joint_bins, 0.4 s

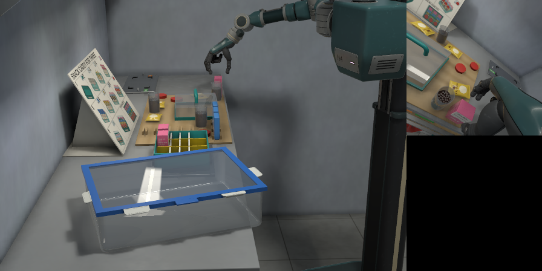R joints 88 115 -101 80 109 -42 -26, 278 -703 118, 0 1 -100, 95 -32 0, 54, tips 14 12 125, 24 81 126, 6 81 126, -10 40 66, -22 39 60. Torso joints 686. Base. Camera 976 1500 644, -26 -91 -33, -96 28 -2

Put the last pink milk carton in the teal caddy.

128 128 128 129 127 128 129 143 128 128 128 128 128 128 128 128 128 128 128 128 128 128 128 128 128 128 128
